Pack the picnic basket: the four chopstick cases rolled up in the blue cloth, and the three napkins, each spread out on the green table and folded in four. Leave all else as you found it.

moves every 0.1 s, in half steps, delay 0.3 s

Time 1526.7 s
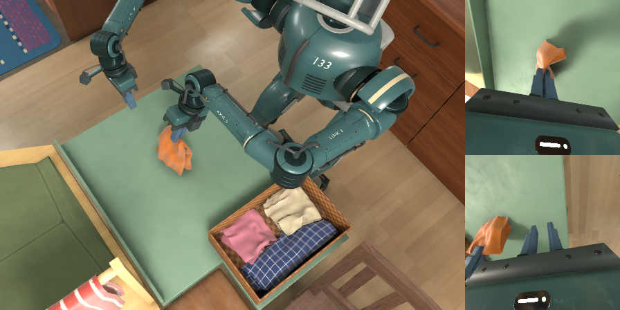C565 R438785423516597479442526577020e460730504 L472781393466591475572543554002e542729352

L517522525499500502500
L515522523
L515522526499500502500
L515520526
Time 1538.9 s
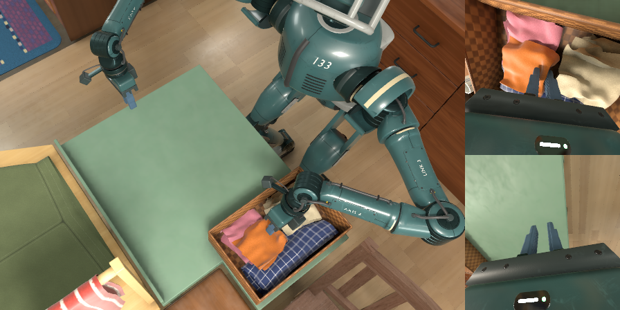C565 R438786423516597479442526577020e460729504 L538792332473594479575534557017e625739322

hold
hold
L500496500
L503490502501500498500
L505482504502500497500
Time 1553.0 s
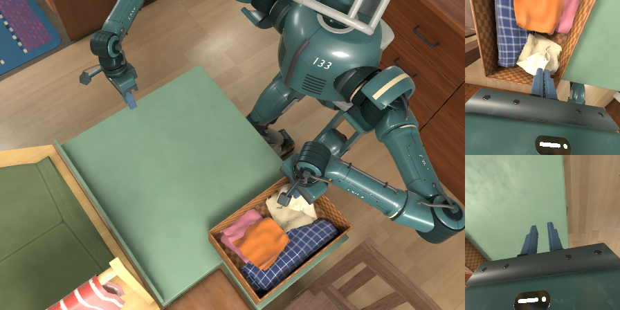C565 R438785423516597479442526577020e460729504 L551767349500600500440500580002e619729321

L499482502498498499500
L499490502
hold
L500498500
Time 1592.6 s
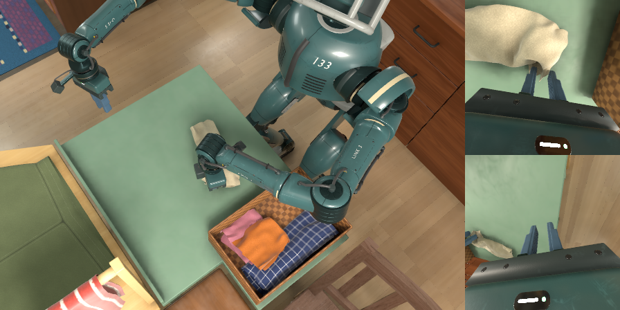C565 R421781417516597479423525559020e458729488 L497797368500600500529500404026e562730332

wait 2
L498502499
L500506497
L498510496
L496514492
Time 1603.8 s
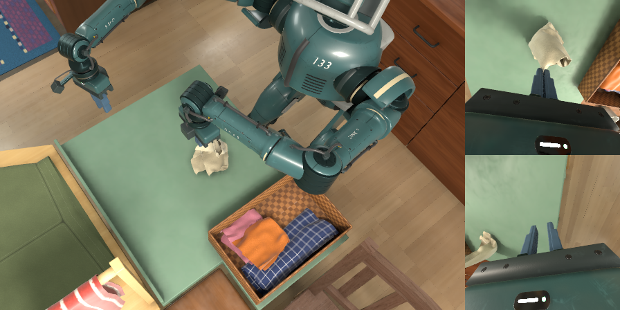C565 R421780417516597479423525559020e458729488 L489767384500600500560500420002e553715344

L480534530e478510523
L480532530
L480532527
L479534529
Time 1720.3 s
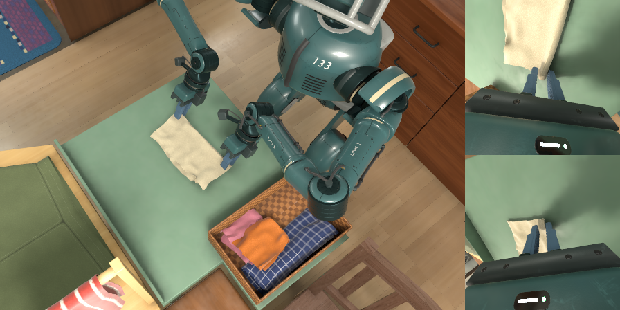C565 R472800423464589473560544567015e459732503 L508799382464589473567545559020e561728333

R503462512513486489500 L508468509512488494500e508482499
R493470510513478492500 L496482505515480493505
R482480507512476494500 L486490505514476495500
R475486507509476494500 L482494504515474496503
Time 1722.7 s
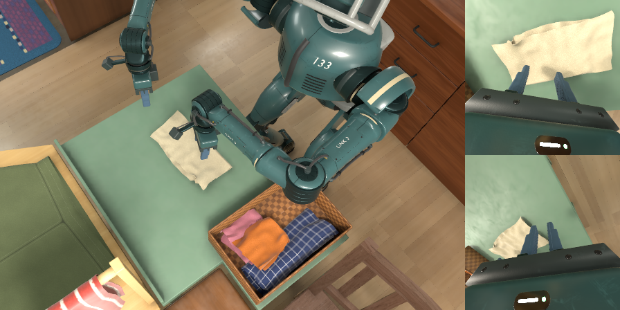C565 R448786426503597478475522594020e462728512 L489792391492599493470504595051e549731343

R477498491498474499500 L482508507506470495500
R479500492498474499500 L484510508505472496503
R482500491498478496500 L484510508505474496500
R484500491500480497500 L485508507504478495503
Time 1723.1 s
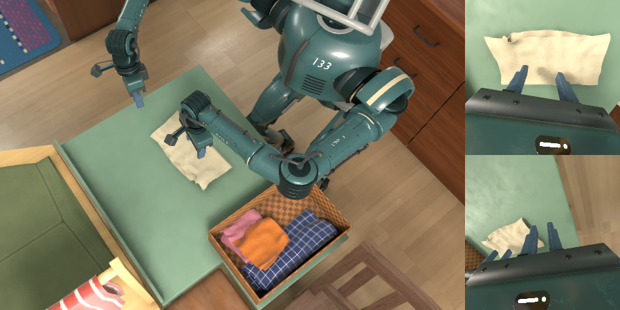C565 R443786424510597479457523587020e461729508 L485793392496600497450501586056e545733347

R488500493498486499500 L490504503502484497500
R492500497500492500500 L495504504501490498500
R497500500500496500500 L499502502500494500500
L500500500
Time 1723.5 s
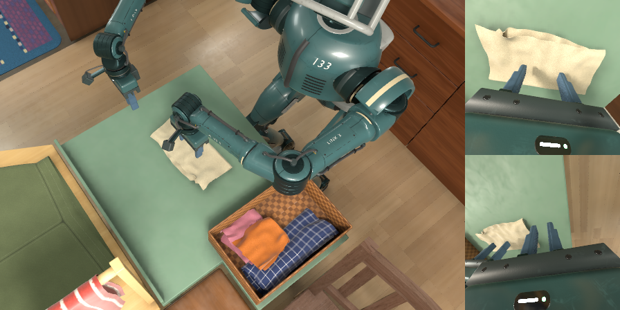C565 R440785422515597480444525579020e460730504 L481795394500600500435500576062e543736350

hold
hold
L500502500
L500506500
L500512500
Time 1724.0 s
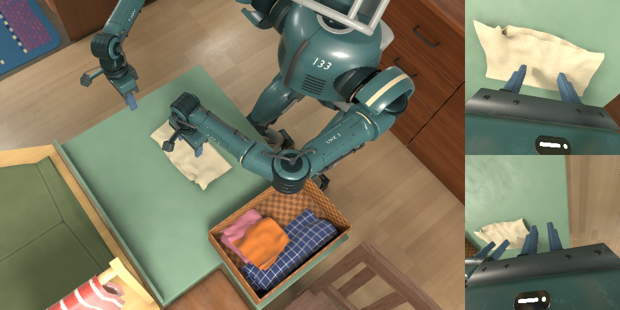C565 R439786422516597480442526577020e459730502 L481795394500600500432500573062e542736351

L500516500500498500500
L500518500
L500518500
L500514500
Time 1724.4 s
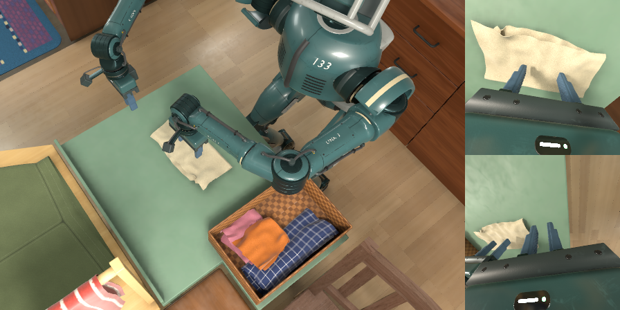C565 R439786422516597480442526577020e459730503 L481797394500600500432500573062e542737351

L500508500
hold
hold
hold
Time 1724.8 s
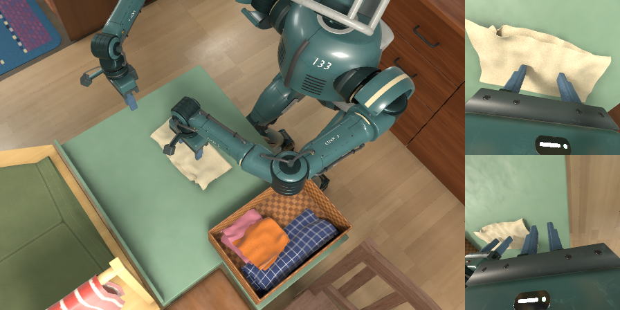C565 R439786422516597480442526577020e459730503 L481800394500600500431500573062e542739351

L500504500
L500510500
L500514500
L500516500
L500516500
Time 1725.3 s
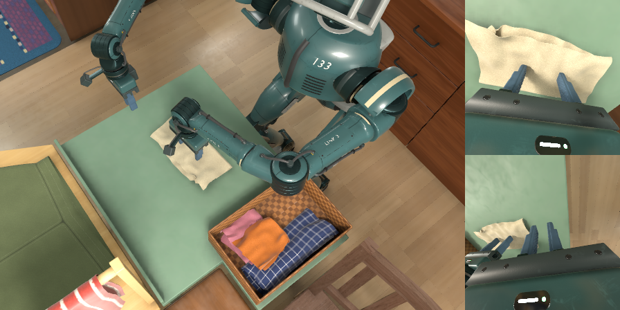C565 R439786422516597480442526577020e459730503 L481801394500600500431500573062e542739351

L500518500
R498502499
L501514498
L501512498
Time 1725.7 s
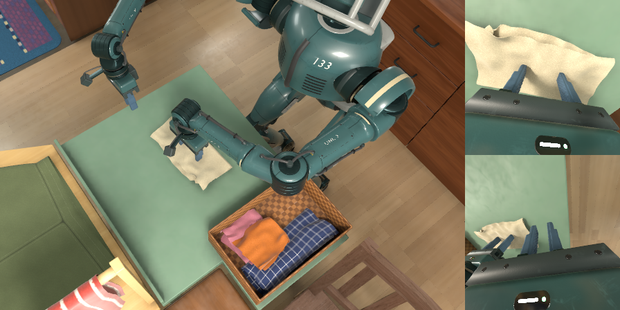C565 R439785422516597480442525577020e459730503 L481802394500600499431500573062e542740351

L500510500
hold
hold
L500510500502498501496
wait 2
L500510500501500498497
hold
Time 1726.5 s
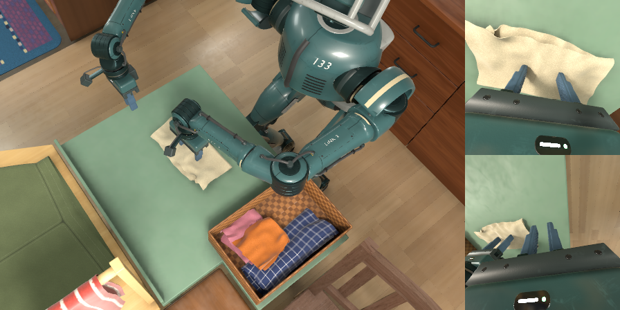C565 R439785422516597480442526577020e459730502 L481802394500600500431500572059e542740351

hold
L500510500502500501497
hold
hold
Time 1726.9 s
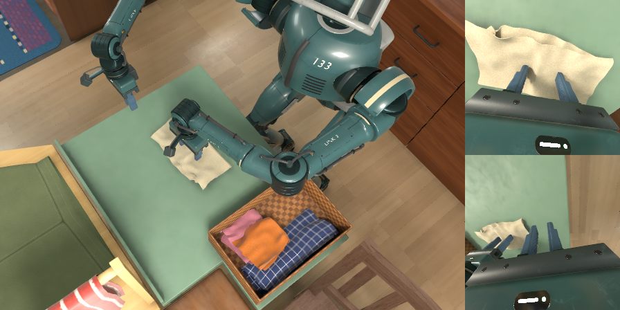C565 R439785422516597480442526577020e459730502 L481802394500600500431500572056e542740351

hold
L500510500500500500497
hold
L500510500500500500497
hold
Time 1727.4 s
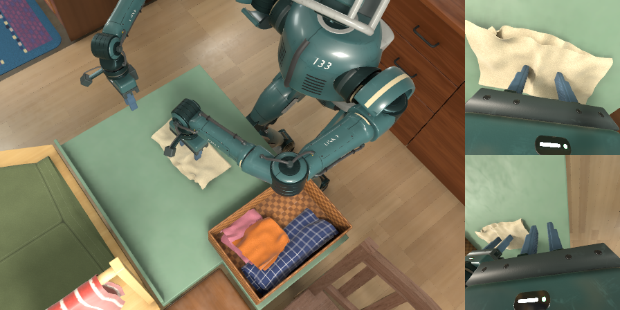C565 R439785422516597480442526577020e459730502 L481802394500600500431500572053e542740351

L500510500503500500497
hold
hold
L500510500500502500500
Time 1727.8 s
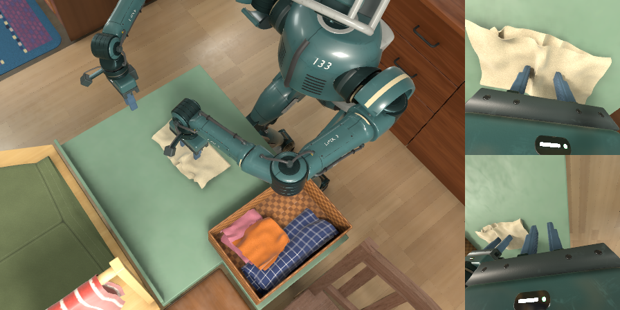C565 R439785422516597480442526577020e459730502 L481802394500600499431500572048e542740351

L501510498500502500496
hold
hold
hold
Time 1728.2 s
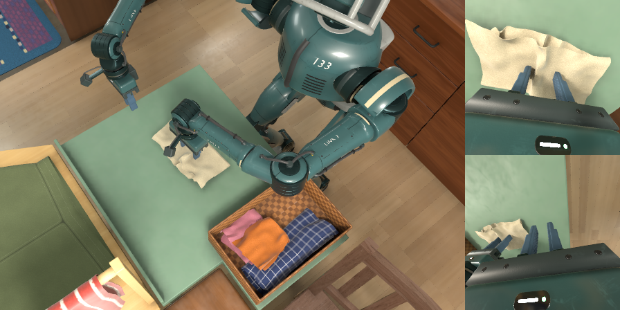C565 R439785422516597480442526577020e459730502 L481802394500600500431500572045e542740351

L500510500500500500496
hold
L500512500
hold
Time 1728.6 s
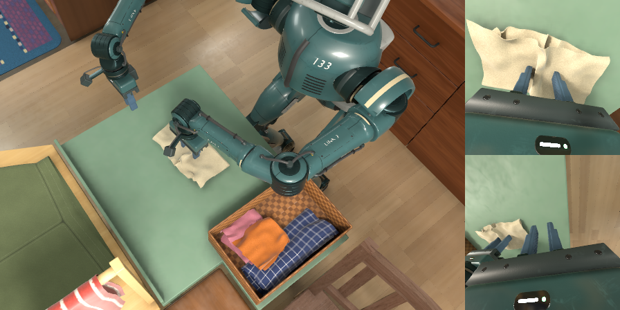C565 R439785422516597480442526577020e459730502 L481802394500600500431500573038e542740351

L500510500503500500495
hold
hold
L500510500500500500500
L500510500500500500496
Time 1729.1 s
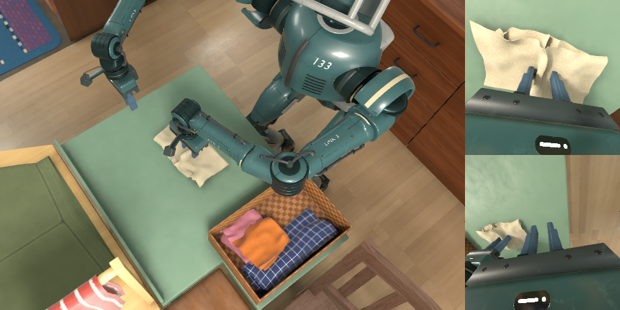C565 R439785422516597480442526577020e459730502 L481802394500600500431500573033e542740351

hold
hold
hold
L500512500500500500495
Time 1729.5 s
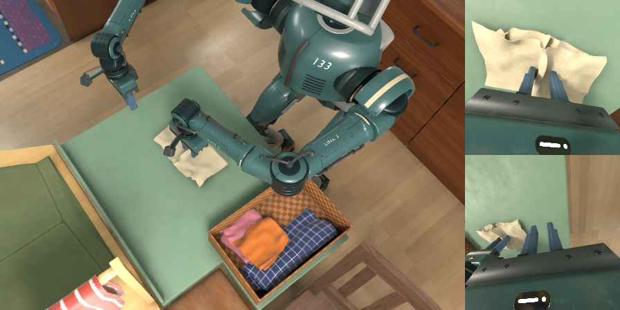C565 R439785422516597480442526577020e459730502 L481802394500600500431500573029e542740351

hold
L501510498
hold
L500510500501500498496
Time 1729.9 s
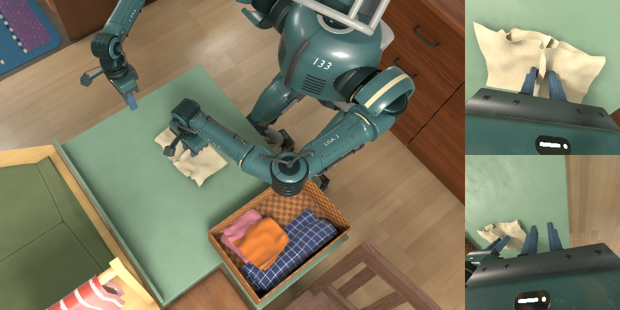C565 R439785422516597480442525577020e459730502 L481802394500600499431500573025e542740351

hold
hold
L501512498500500500497
L501510498500500500495
hold
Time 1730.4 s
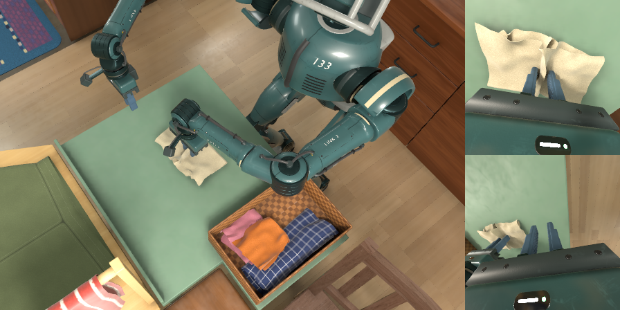C565 R439785422516597480442526577020e459730502 L481802394500600500431500573021e542740351

hold
hold
L500512500500500500495
hold
L500510500
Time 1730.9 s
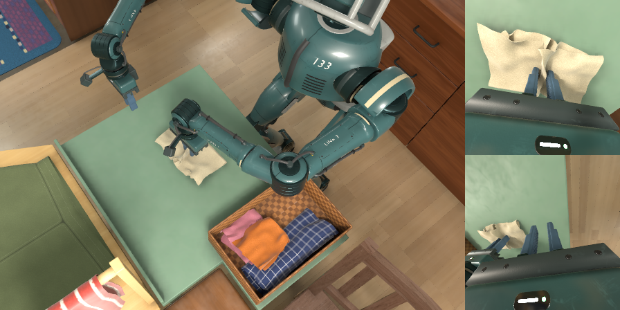C565 R439785422516597480442526577020e459730502 L481802394500600500431500573017e542740351

hold
L501510498501500498497
L501510498501500498497
L501510498500498500497
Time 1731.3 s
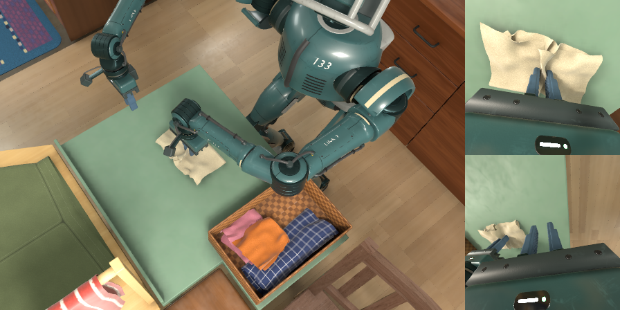C565 R439785422516597480442526577020e459730502 L481802394500600500431500573013e542740351

hold
L500512500
hold
L500510500501500498495
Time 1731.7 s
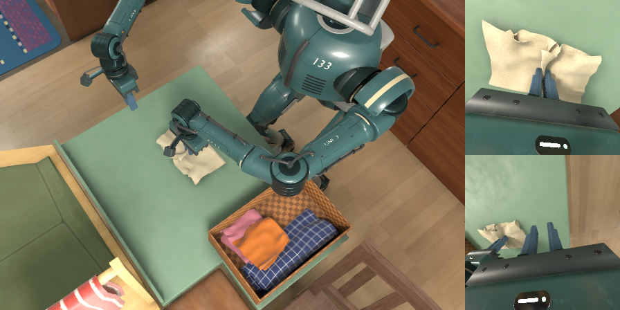C565 R439785422516597480442526577020e459730502 L481802394500600500431500572006e542740351

hold
hold
hold
L501512498
hold
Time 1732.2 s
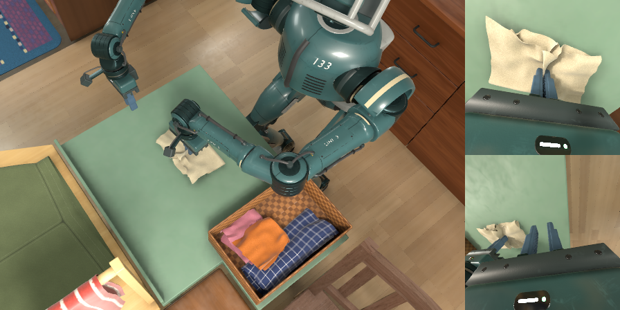C565 R439785422516597480442526577020e459730502 L481802394500600500431500572002e542740351

hold
L500510500
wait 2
L501508498
L501506498
L500502500
L500496500
L500488500500502500500
L498482499
L500484497
L500486500
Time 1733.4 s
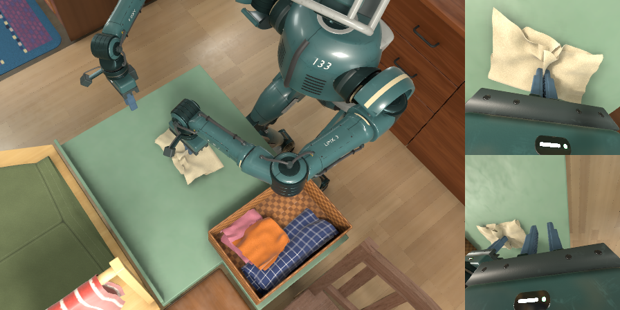C565 R439786422516597480442526577020e459730502 L481802394500600500431500572002e542740351

L500490500
L500494500
L500498500
hold
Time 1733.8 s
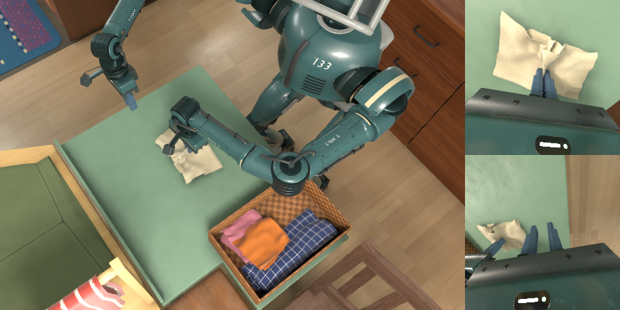C565 R439785422516597480442526577020e459730502 L481798394500600500431500573002e542739351

hold
L500498500
L500494500
L500490500
L500486500
L500480500
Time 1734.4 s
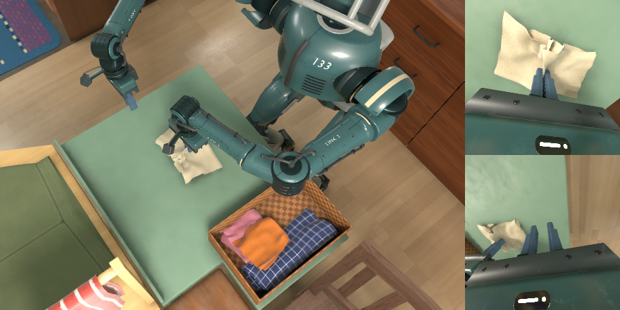C565 R439785422516597480442526577020e459730502 L481797394500600500431500573002e542738351

L498478499
L500480497
L501482498
L500488500
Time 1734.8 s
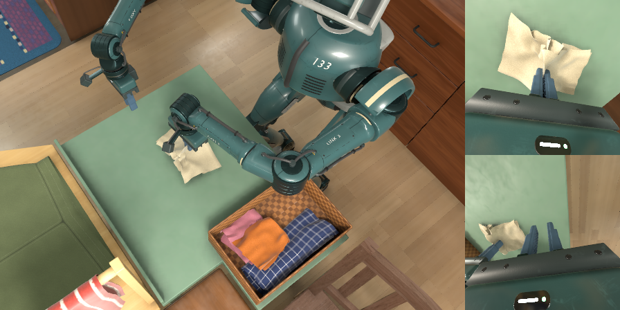C565 R439786422516597480442526577020e459730502 L481794394500600500431500573002e542737351

L499494502
hold
L500498500
hold
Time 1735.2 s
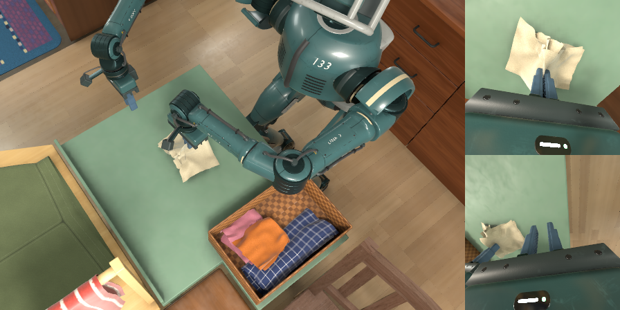C565 R439785422516597480442526577020e459730502 L481791393500600500431500573002e542735350

hold
hold
L500498500
L500492500
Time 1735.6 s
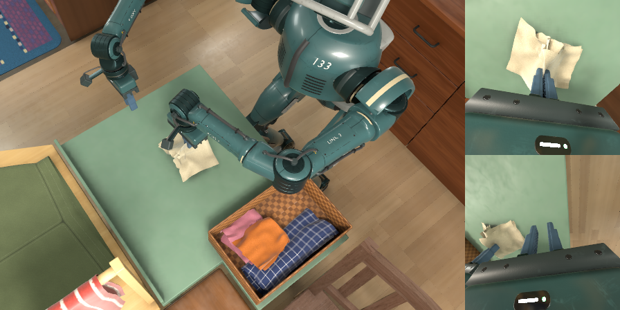C565 R439786422516597480442526577020e459730502 L481790394500600500431500573002e542735351

L500484500
L497478500e496482505
L496472499498502499500
L497470498
L497468498
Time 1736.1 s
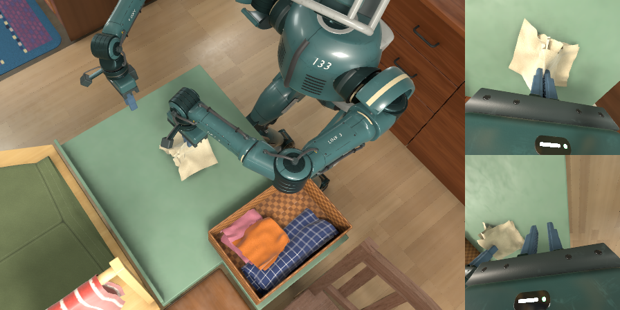C565 R439786422516597480442526577020e459730502 L481788394500600500431500573002e542734351

L497466498500504500500
L497468498500510500500
L494468495500516500500
L492470494500524500500
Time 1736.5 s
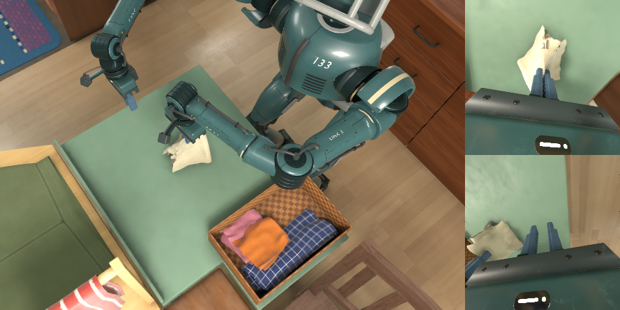C565 R439786422516597480442526577020e459730502 L480781393500600500432500574002e542730351

L494476495500528500500
L495484494500528500500
L493490492500526500500
L490494493500528500500
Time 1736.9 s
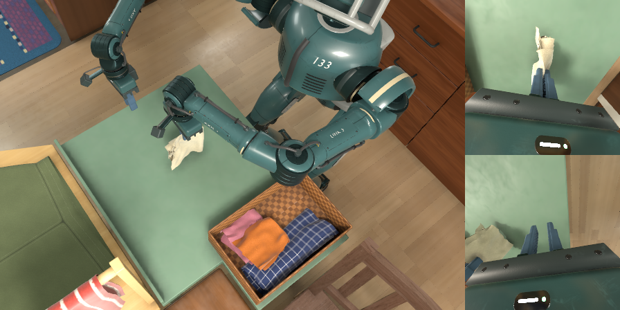C565 R439786422516597480442526577020e459730502 L479774392500600500444500583002e542727352

L492496494500528500500
L492498494500528500500
L492498491500528500500e500494503
L492498491500528500500
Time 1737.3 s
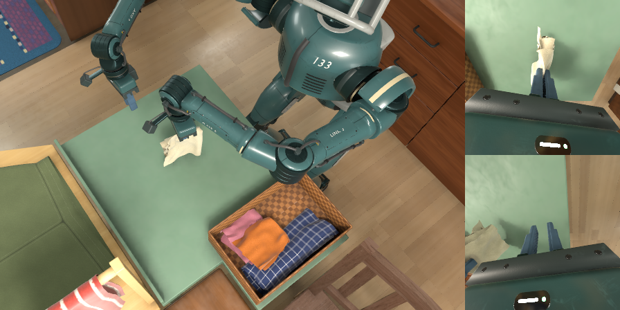C565 R439786422516597480442526577020e459730502 L477772391501600500462500593002e541726353

L492498494500528500500
L492498494502528501500
L492500494502528501500
L490500493500528500500
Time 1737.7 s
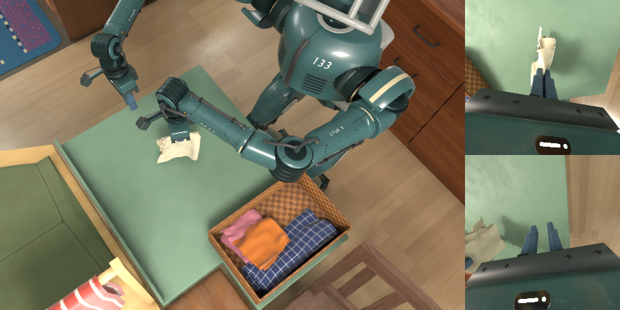C565 R439786422516597480442526577020e459730502 L476772389501600500482500598002e541726354

L490500493499528502500
L492500494499528502500
L493500492500526500500
L492500494500528500500
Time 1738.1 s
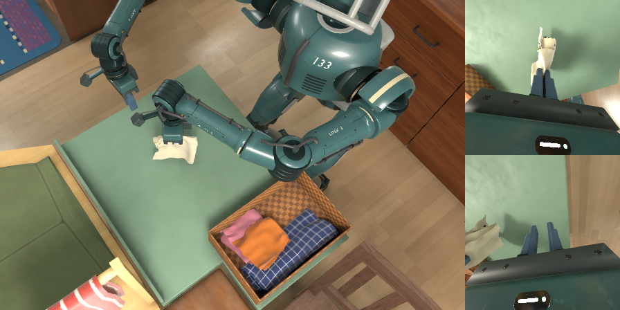C565 R439786422516597480442526577020e459730502 L474771388501600500504500600002e540727355

L492500494500528500500
L490500493500528500500
L490500493500528500500
L492500494500528500500
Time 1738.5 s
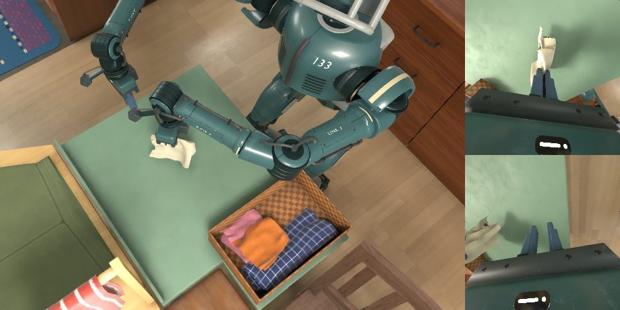C565 R439786422516597480442526577020e459730502 L472771386500600500525500597002e540727356

L494500495500528500500
L492500494500528500500
L492500491499526502500e500492503
L492500491499528502500
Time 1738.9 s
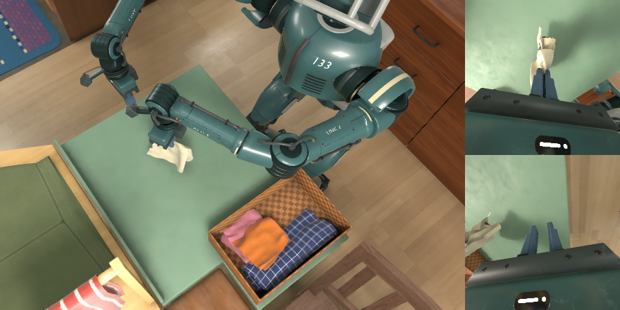C565 R439786422516597480442526577020e459730502 L470771385501600500544500590002e539728357

L492500494500528500500
L492502494500528500500
L492502494500526500500
L492502494500524500500
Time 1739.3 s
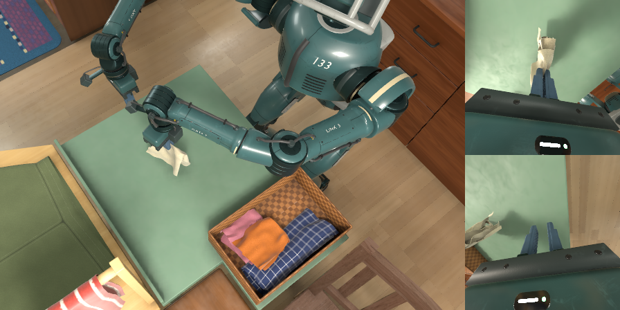C565 R439786422516597480442526577020e459730502 L468771383500600500562500578002e538727358

L494502495500522500500
L495500496500516500500
L497500498500508500500
L498500499500504500500
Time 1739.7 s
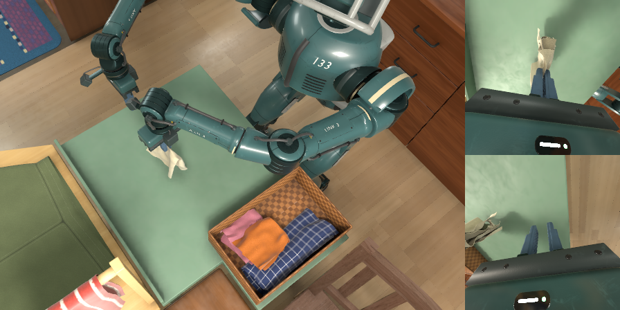C565 R439786422516597480442526577020e459730502 L467772382500600500576500565002e537728359

hold
hold
hold
L500500500498500503500
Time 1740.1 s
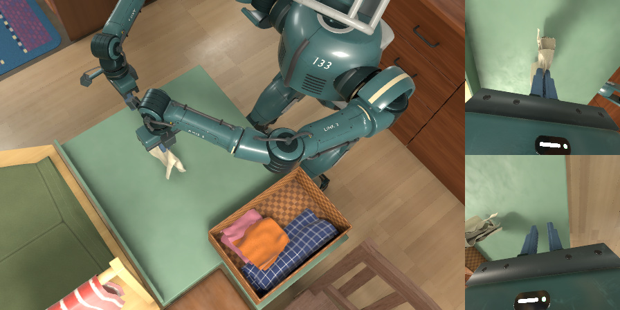C565 R439786422516597480442526577020e459730502 L466772382501600500580500560002e537728360

L502502501495500506500
L502502501493500512500
L503504502489500519500
L504506505483500523500
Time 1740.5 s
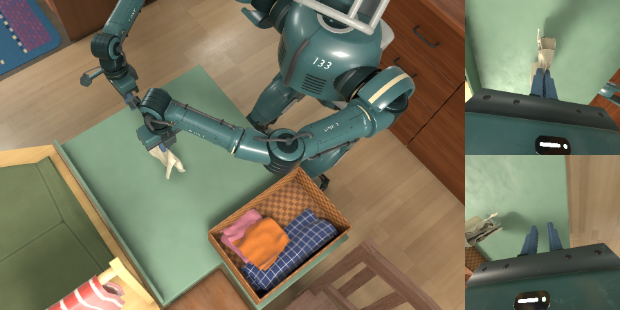C565 R439786422516597480442526577020e459730502 L466772382499600498580502560002e537728360

L506510509482500524500
L508514513483502523500e514490481
L511516518485502521500
L512516524487500518500
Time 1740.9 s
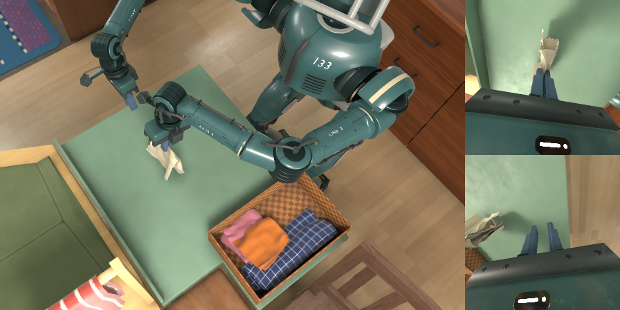C565 R439786422516597480442526577020e459730502 L467773383485598488578519559002e540727354

L513518527491500513500
L514518528494500508500
L515518531495500506500
L513520529495500506500
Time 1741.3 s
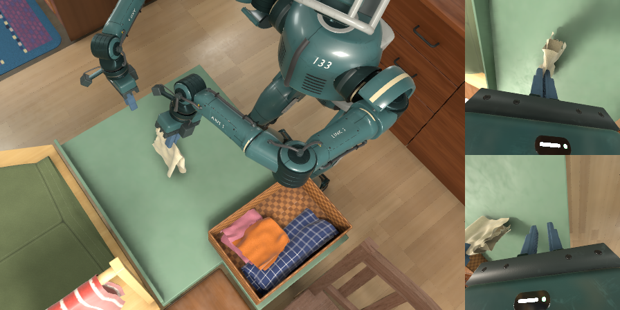C565 R439786422516597480442526577020e459730502 L469777387471593478574537556002e543726351

L514520528496500505500
L514520528498500503500
L516520529498500503500
L517522527
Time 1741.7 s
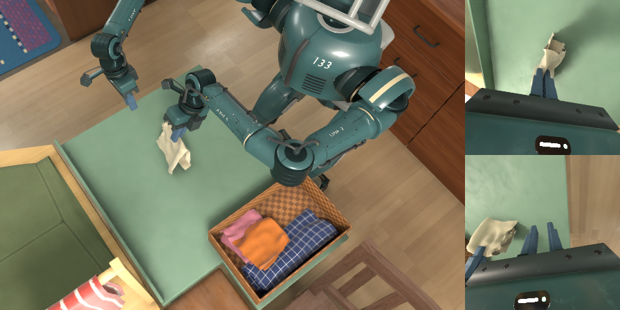C565 R439786422516597480442526577020e459730502 L472781393466590474572543554002e542727352

L515522526499500502500
L515522526499500502500
L515522526499500502500
L518522526499500502500e491500516
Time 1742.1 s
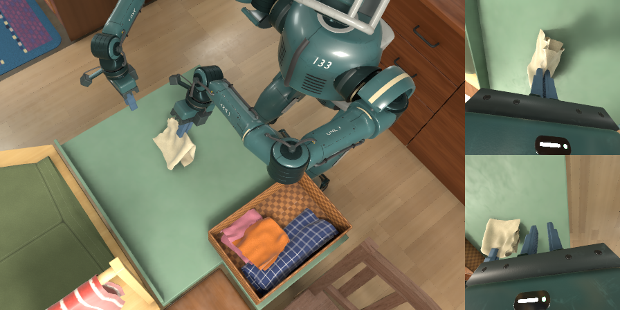C565 R439786422516597480442526577020e459730502 L475786399464589473571545554002e540729354

L518522526e491500516
L517520527e491506516
L517520527e492514511
L518520526e492514511
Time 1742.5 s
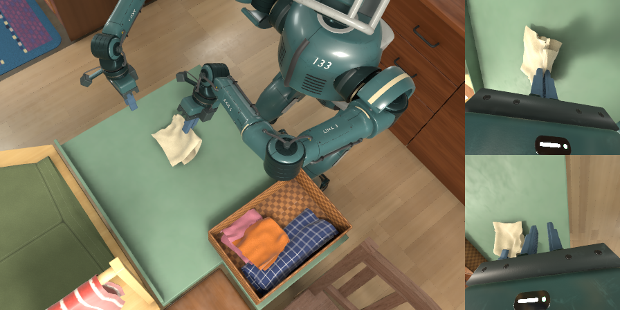C565 R439786422516597480442525577020e459730502 L479790405463588472571547553002e538730357

L520520527e491510516
L520522527
L519518529
L518516526
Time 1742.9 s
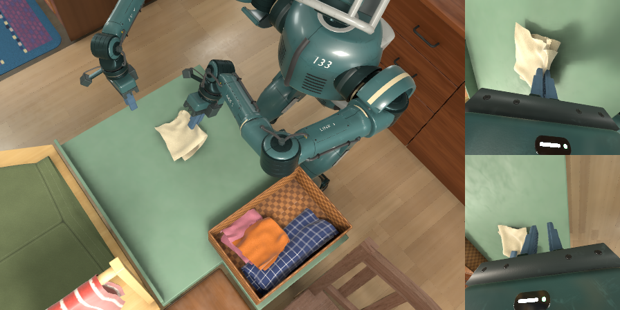C565 R439785422516597480442526577020e459729502 L482795410463589472571546553002e536732360

L516514522
L511510513
L507506508
hold
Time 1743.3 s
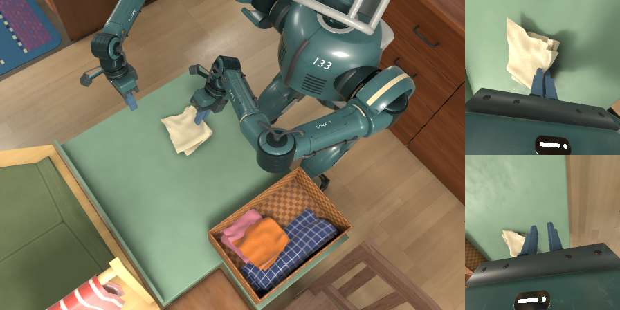C565 R439785422516597480442526577020e459730502 L486799416463588472571547553002e534735364

hold
L500500500
hold
hold
